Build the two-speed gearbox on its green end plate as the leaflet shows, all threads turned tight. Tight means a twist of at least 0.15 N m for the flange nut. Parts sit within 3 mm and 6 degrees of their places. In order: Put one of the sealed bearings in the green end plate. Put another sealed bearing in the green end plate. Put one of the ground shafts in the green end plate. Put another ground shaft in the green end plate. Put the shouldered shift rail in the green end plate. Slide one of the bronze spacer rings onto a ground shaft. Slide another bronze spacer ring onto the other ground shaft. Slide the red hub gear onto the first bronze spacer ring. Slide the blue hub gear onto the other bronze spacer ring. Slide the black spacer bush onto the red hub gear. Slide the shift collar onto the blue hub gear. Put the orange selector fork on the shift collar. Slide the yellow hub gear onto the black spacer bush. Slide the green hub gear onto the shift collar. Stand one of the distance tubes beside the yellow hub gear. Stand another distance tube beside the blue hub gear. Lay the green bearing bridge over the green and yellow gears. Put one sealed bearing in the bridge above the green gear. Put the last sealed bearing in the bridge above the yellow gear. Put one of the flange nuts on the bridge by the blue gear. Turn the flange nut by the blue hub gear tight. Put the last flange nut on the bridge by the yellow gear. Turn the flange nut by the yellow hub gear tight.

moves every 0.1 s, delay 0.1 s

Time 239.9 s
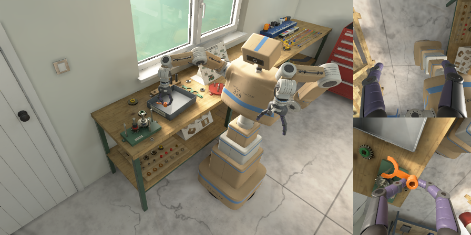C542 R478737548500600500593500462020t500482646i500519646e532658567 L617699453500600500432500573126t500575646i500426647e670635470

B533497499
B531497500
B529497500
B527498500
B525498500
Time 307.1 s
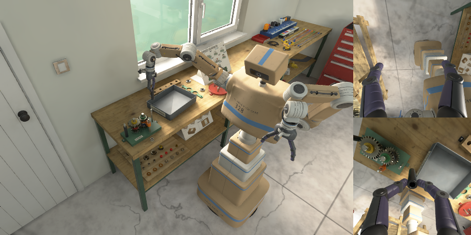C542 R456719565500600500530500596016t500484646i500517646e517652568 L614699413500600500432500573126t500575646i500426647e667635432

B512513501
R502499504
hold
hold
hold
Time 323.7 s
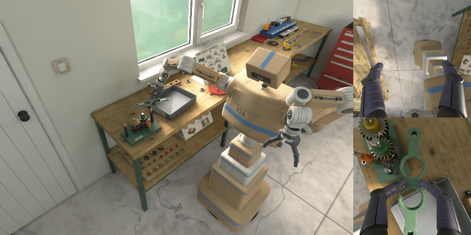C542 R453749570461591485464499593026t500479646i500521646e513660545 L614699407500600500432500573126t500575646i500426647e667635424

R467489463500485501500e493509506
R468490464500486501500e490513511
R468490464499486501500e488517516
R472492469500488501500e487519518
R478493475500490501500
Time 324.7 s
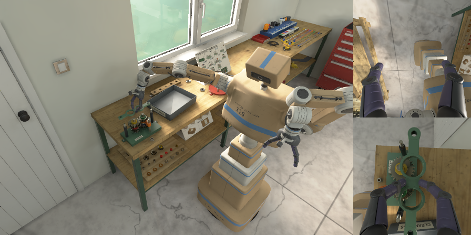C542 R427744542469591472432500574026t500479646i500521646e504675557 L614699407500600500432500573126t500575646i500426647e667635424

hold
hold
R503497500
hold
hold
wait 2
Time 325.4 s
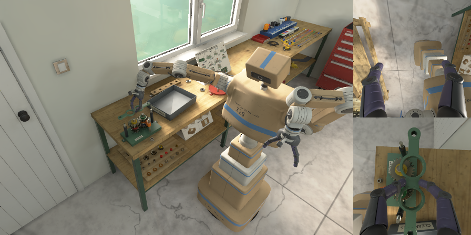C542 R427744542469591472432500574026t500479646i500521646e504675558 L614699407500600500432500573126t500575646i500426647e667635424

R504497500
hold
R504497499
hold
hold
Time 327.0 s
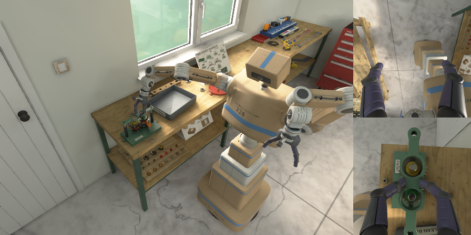C542 R433750535470591472432500573026t500479646i500521646e507672545 L614699407500600500432500573126t500575646i500426647e667635424

R502501500
R502499500
hold
R503497500
hold
hold
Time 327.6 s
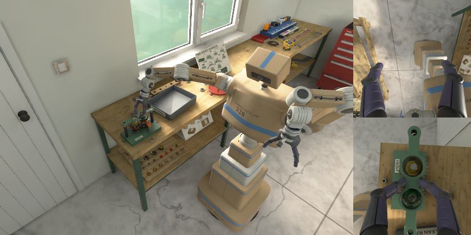C542 R433751535470591472432500573026t500479646i500522646e507673545 L614699407500600500432500573126t500575646i500426647e667635424

hold
hold
R502496500
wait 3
R502502500
R501508500
R502509500
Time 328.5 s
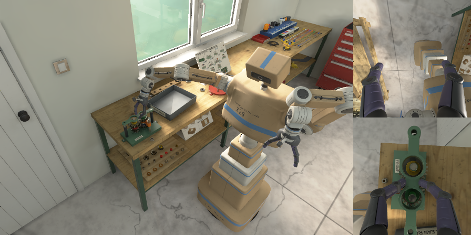C542 R433752535470591472432500573026t500479646i500522646e507673545 L614699407500600500432500573126t500575646i500426647e667635424

R502507500
R502504500
R502501500
hold
hold
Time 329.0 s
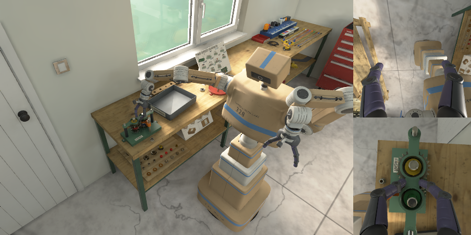C542 R433757535470591472432500573026t500479646i500521646e506676544 L614699407500600500432500573126t500575646i500426647e667635424

hold
R502498500t500510497i500485496
Rt500499500i500499500
Rt500498500i500502500
Rt500496500i500504500
Rt500494500i500505500
Rt500494500i500505500
Rt500496500i500503500
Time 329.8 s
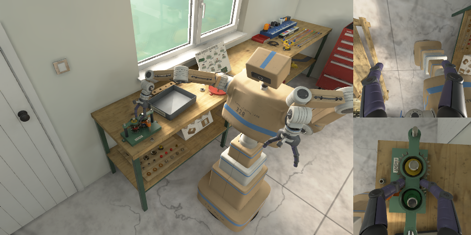C542 R433757535470591472432500573034t500475646i500526647e506676544 L614699407500600500432500573126t500575646i500426647e667635424

hold
hold
hold
R502490500t500490500i500510500
R504481502500501500500
R509478507499504498500
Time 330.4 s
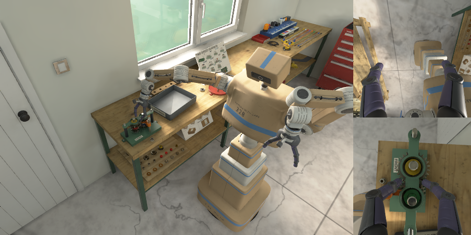C542 R433755535470591472432500573049t500466646i500532647e506676544 L614699407500600500432500573126t500575646i500426647e667635424

R514479513499507496500
R521484520499512495500e509479500
R528489527498516493500
R532494531498519492500
R533497532498520491500
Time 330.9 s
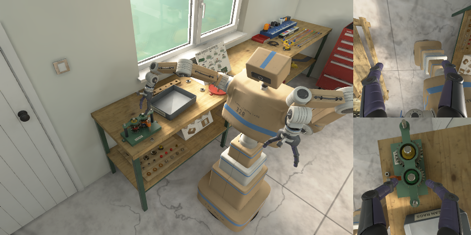C542 R443747546472593475449508586060t500461646i500538647e511665544 L614699407500600500432500573126t500575646i500426647e667635424

R533500533498520491500
R533501533499520492500
R532502532499520492500
R532504532499520492500e503493506
R532506532499520493500e502494507
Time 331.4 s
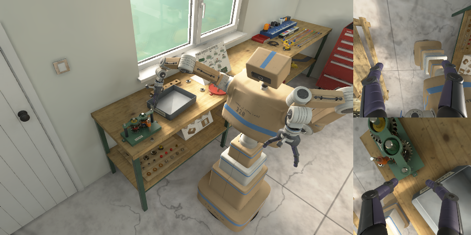C542 R461748564478596481487516598060t500461646i500538647e514659545 L614699407500600500432500573126t500575646i500426647e667635424

R532506532500520493500e501496507
R532506532500520493500
R532506532500520494500
R531505532500520494500
R531505532501520494500
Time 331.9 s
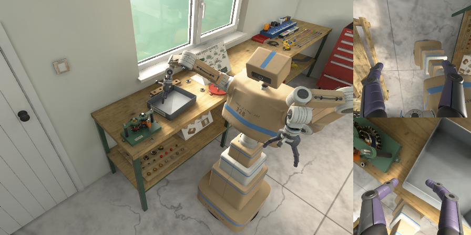C542 R477752581483598487526517595060t500461646i500538647e515656550 L614699407500600500432500573126t500575646i500426647e667635424

R533506533501520494500
R533506532501520495500
R532506532501521495500e498501516
R532506532501521495500e499501518
R531506531502520496500e498503518
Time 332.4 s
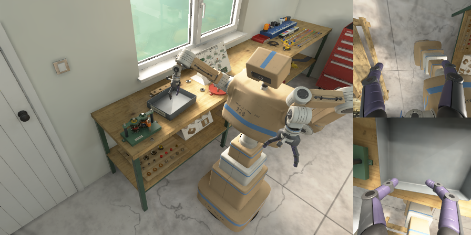C542 R495756599489599494562512578061t500461646i500538647e514657558 L614699407500600500432500573126t500575646i500426647e667635424

R532506532502521496500
R531505532502520496500
R532506533503521496500
R532506532503521497500
R532506532503521497500
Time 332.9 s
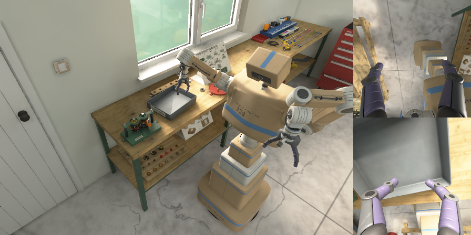C542 R511760617495600500588504548061t500461646i500538647e513659570 L614699407500600500432500573126t500575646i500426647e667635424

R532506532503520497500
R532506532503520498500
R532506532504521498500
R532506532504521498500
R531507532504520498500
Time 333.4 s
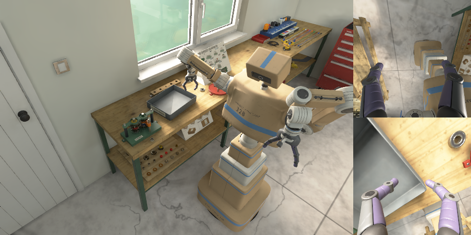C542 R529765635501600507599498510061t500461646i500538647e513665585 L614699407500600500432500573126t500575646i500426647e667635423

R531509532504520499500
R532511532505520499500
R532512531505520499500e510515527
R531512530505520500500
R529512529505519500500
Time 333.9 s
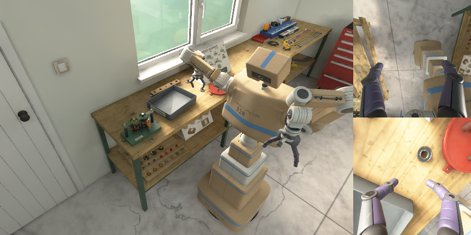C542 R545771652507599512596497472061t500461646i500538647e518673601 L614699407500600500432500573126t500575646i500426647e667635423

R526510525505516500500e506524518
R520508520505513500500e504524513
R514504514503509500500
R510502509502506500500
R506500505
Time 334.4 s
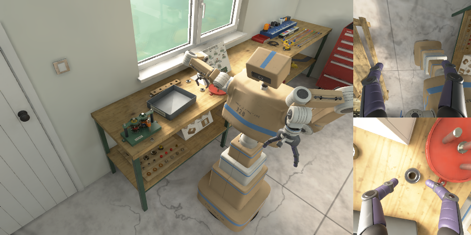C542 R556776664511598517586499449061t500461646i500538647e522685611 L614699407500600500432500573126t500575646i500426647e666635424

R504500503501502500500
hold
hold
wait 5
R500499500
hold
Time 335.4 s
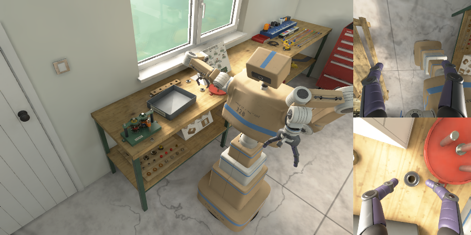C542 R557777665511598518584500446061t500461646i500538647e522686612 L614699407500600500432500573126t500575646i500426647e667635424

R501499500
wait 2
R501508499
R501517499
R501518500
R501516499500499501500
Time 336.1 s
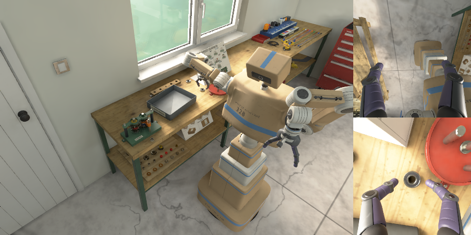C542 R557779665511598518584500446061t500461646i500538647e522687612 L614699407500600500432500573126t500575646i500426647e667635424

R501510499
R501505500
R501502500
hold
hold
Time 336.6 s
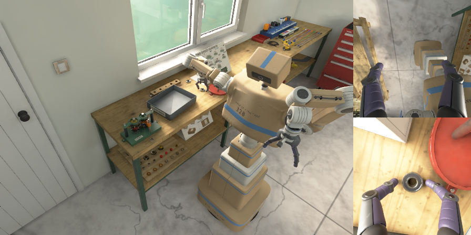C542 R557786665511598518585500447060t500461646i500538647e523690614 L614699407500600500432500573126t500575646i500426647e667635424

Rt500506500i500494500
Rt500512500i500488500
Rt500512500
Rt500501500i500498500
Rt500505499i500492498
Rt500510497i500484496
Rt500515496i500478494
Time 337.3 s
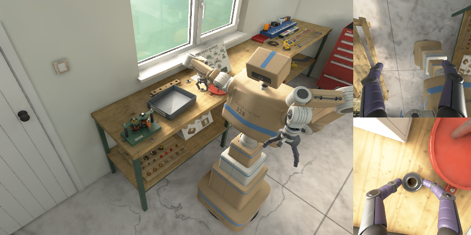C542 R557786664511598518585500447043t500470646i500530646e523690613 L614699407500600500432500573126t500575646i500426647e667635424

Ri500480494
Rt500515496i500478494
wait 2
R500490499
R497482496500499500500
R491479488500496500500
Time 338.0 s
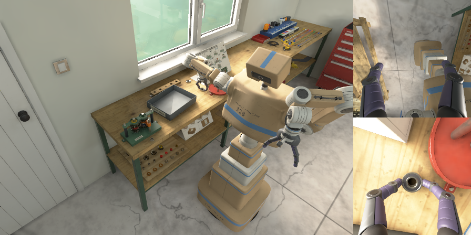C542 R556784664510598518585500447040t500471646i500528646e523689613 L614699407500600500432500573126t500575646i500426647e667635424

R484478479500492500500
R476477471500489500500
R471477466500488500500
R470477464500487500500
R470478464499487500500
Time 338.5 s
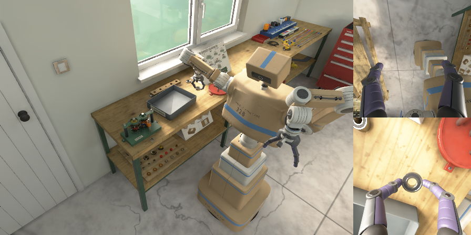C542 R544773650507598520593501463040t500471646i500528646e517674600 L614699407500600500432500573126t500575646i500426647e667635424

R469480463499487500500
R468482463499486500500e494478456
R467485462499486500500e497481456
R468488463499486500500e498486456
R468489462500486500500e500490455
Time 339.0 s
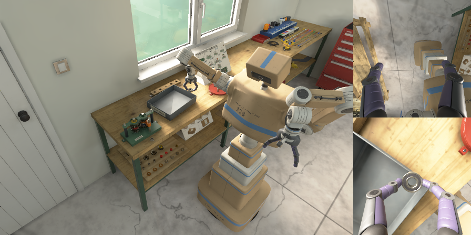C542 R525764629502598521599500489040t500471646i500528646e512662576 L614699407500600500432500573126t500575646i500426647e667635424

R468488462500486500500
R467488461499486500500
R468489462499486501500
R468489463499486501500
R467488462500486500500
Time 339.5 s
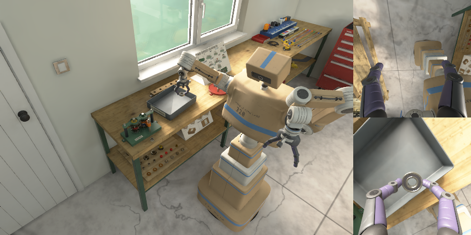C542 R507759609497598521599500516040t500471646i500528646e514658552 L614699407500600500432500573126t500575646i500426647e667635424

R467488462500486500500e513496468
R468488462499486501500
R468488462499486501500
R468489463500486500500
R467489462500486500500
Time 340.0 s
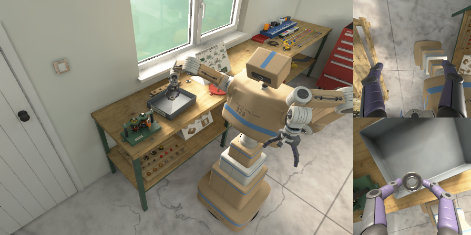C542 R488753587492598519591500541040t500471646i500528646e520656535 L614699407500600500432500573126t500575646i500426647e667635424

R468488463499486501500
R468488462499486501500e506499492
R467488462500486500500e503500495
R467488462500486500500
R468489463499486501500
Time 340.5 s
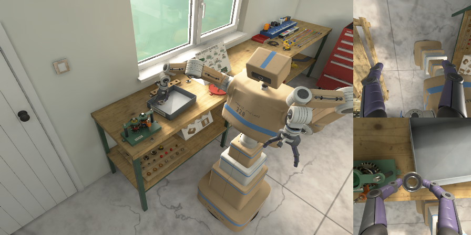C542 R469748566488598517577499564040t500471646i500528646e524657528 L614699407500600500432500573126t500575646i500426647e667635424

R468490463499486501500
R469491464499486501500
R473493468499488501500
R478494474499490501500
R485495483500493501500
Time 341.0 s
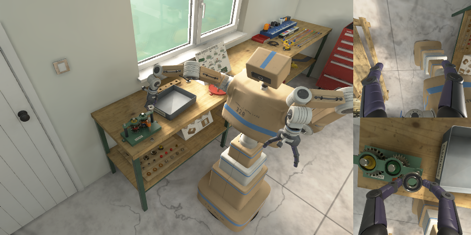C542 R453744547484598512559500581040t500471646i500528646e520660529 L614699407500600500432500573126t500575646i500426647e667635424

R491496490500496500500
R496497494499498500500
R499497497499498501500
hold
hold
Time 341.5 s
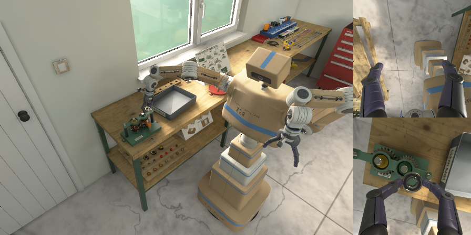C542 R448743542483598511554500584040t500471646i500528646e518662531 L614699407500600500432500573126t500575646i500426647e667635424

hold
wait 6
R496500500
R490503499
R484506498
R482508497
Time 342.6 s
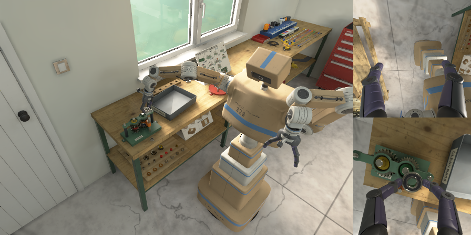C542 R446744542482598511554500584040t500471646i500528646e516664532 L614699407500600500432500573126t500575646i500426647e667635424

R488509498
R496509500
R500507500
R502507500
R502507500
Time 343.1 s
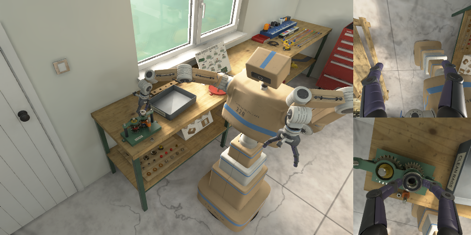C542 R440750541483598511554500584040t500471646i500528646e511670537 L614699407500600500432500573126t500575646i500426647e667635424

R502508500
R502506500
R502503500
hold
hold
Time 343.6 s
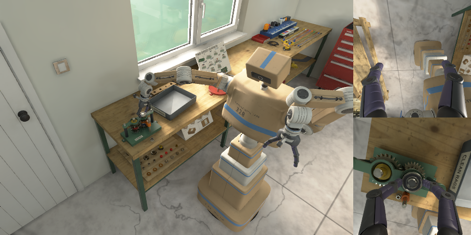C542 R440754541482598511554500584040t500471646i500528646e510673536 L614699407500600500432500573126t500575646i500426647e667635424

hold
Rt500507498i500489497
Rt500499500i500499500
Rt500498500i500502500
Rt500496500i500504500
Rt500495500i500508500
Rt500494500i500508500
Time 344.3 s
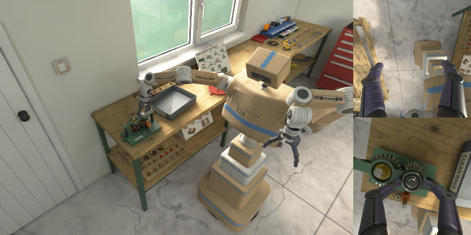C542 R440754541482598511554500584046t500467646i500530646e510673536 L614699407500600500432500573126t500575646i500426647e667635424

Rt500497500i500508500
Ri500507501
hold
hold
hold
R502491502t500498500i500505500
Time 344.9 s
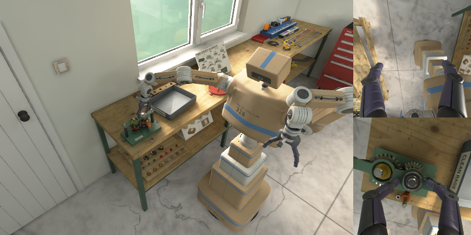C542 R440754541482598511554500584058t500463646i500538647e510673536 L614699407500600500432500573126t500575646i500426647e667635424

R503482504500501500500
R508478511501502500500i500501500
R514480521502503500500t500499500i500498500
R520487532503505501500i500497500
R525496541504506501500e512487490
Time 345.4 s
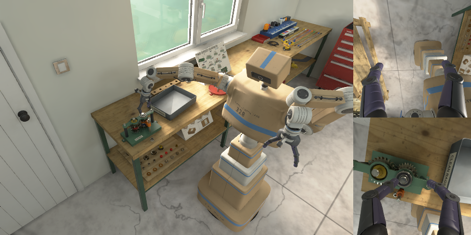C542 R443746548482598513557499582063t500461646i500541647e513667535 L614699407500600500432500573126t500575646i500426647e667635424

R527503545504506501500
R528506547504507501500
R527507547504507501500
R527508547504507501500
R528508547504507501500
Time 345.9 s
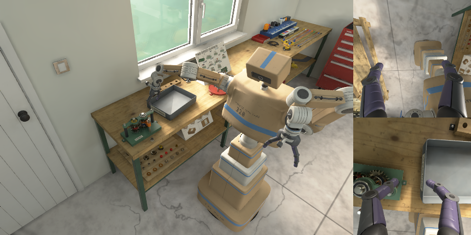C542 R457749573482596522567495575061t500461646i500539647e517663531 L614699407500600500432500573126t500575646i500426647e667635424

R528507547504507501500
R527507547505507501500e494504508
R527507547505507502500
R527507546504507502500
R528507547504507502500
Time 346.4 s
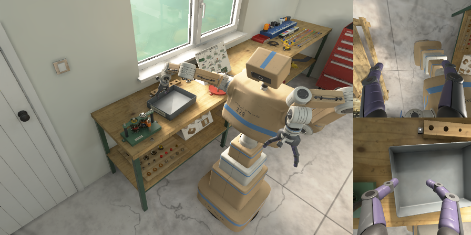C542 R472754599483593531576493565061t500461646i500539647e514665535 L614699407500600500432500573126t500575646i500426647e667635424

R527507545504506502500
R527507546504506502500
R527507547504507502500
R527507546504507502500e490509529
R528507546504507503500e492508532
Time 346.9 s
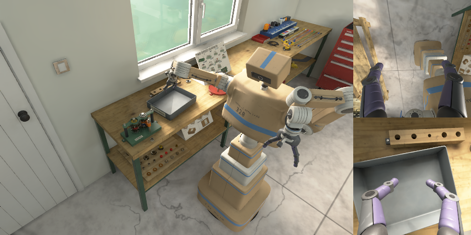C542 R486759625484590539584491554061t500461646i500539647e508670547 L614699407500600500432500573126t500575646i500426647e667635424

R527507546505506503500e494509534
R527507545504506503500
R527507546504506503500
R527507547505506503500
R528507547505506503500
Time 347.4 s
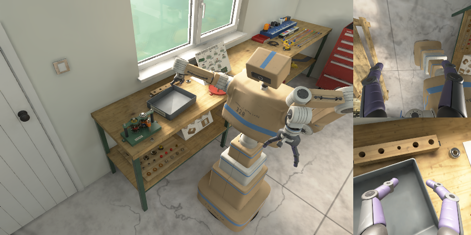C542 R500763651484587548590492543061t500461646i500539647e505675568 L614699407500600500432500573126t500575646i500426647e667635424

R528508547504506504500
R527510546504506504500
R527511546504506504500
R527512546505506504500
R526512544505506504500
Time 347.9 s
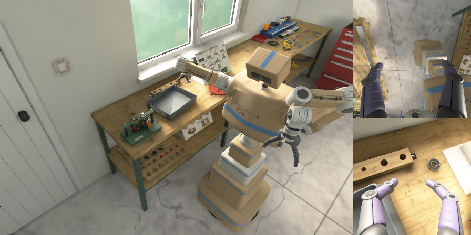C542 R515770677485582555595496532061t500461646i500539647e508684591 L614699407500600500432500573126t500575646i500426647e667635424

R525512543504506504500
R522510537504505503500
R518508530503504503500
R513505521502502502500
R508503513502501501500
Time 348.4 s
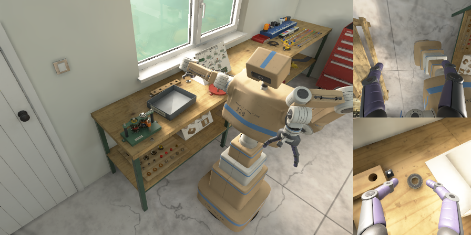C542 R526776697486578562597499523061t500461646i500539647e517694608 L614699407500600500432500573126t500575646i500426647e667635424

R505500507
R503499504501501501500
R502499502
hold
hold
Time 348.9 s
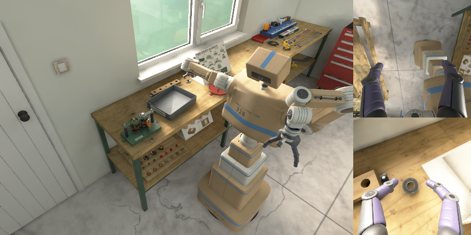C542 R528777700486576563598500522061t500461646i500539647e520696611 L614699407500600500432500573126t500575646i500426647e667635424

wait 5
R500498499
hold
R501499500
hold
R501500500
R500507499
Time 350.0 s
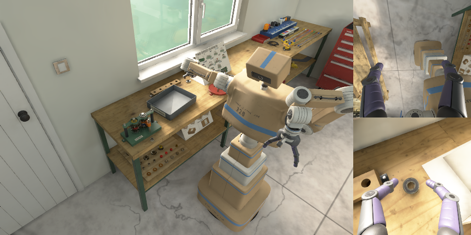C542 R528777700486576563598500522061t500461646i500539647e520696611 L614699407500600500432500573126t500575646i500426647e667635424

R500515498499499500500
R501518498
R501516498500500500500
R501511499
R501505500
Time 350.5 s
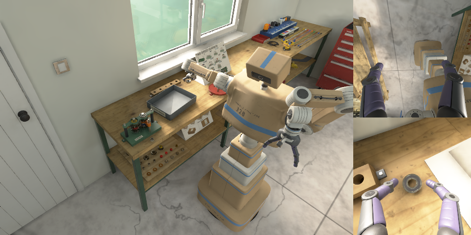C542 R527785699486577562597500522061t500461646i500539647e521698613 L614699407500600500432500573126t500575646i500426647e667635424

R501501500
hold
hold
Rt500506500i500494500
Rt500512500i500488500
Rt500512500i500488500
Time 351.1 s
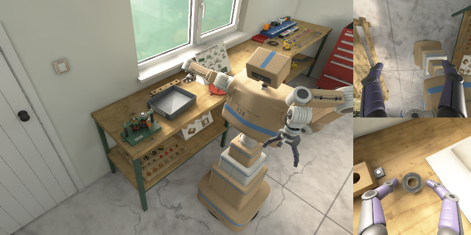C542 R527786699486577563598500522060t500462646i500538647e522699613 L614699407500600500432500573126t500575646i500426647e667635424

Rt500501500i500498500
Rt500504499i500493498
R501499500t500510497i500485496
Rt500515496i500478494
hold
